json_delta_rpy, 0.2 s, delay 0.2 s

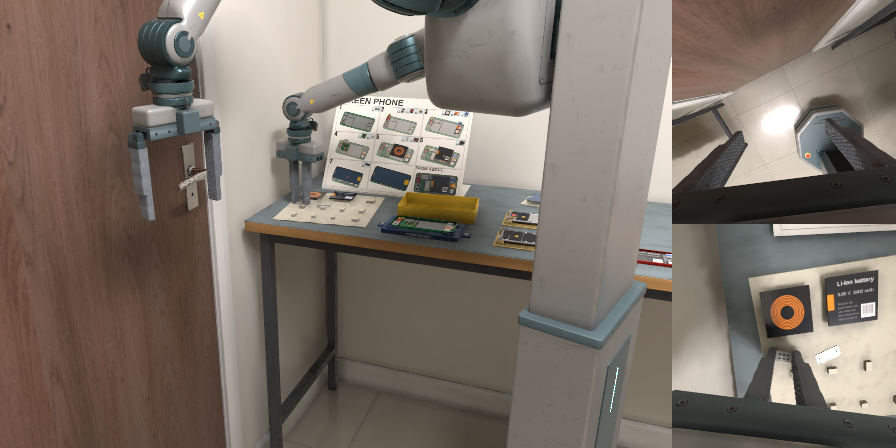R 752 -287 16, 0 0 -100, -99 -12 0, 25. L 464 319 218, 0 0 -100, 0 -100 0, 128. Base. Camera -365 922 534, 60 -73 -34, -77 -63 0

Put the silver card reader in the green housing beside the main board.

{"right": {"position": {"x": -10.4, "y": -0.7, "z": 21.2}, "grip": 0.17}, "left": {"position": {"x": 0.3, "y": 0.4, "z": -0.2}}}
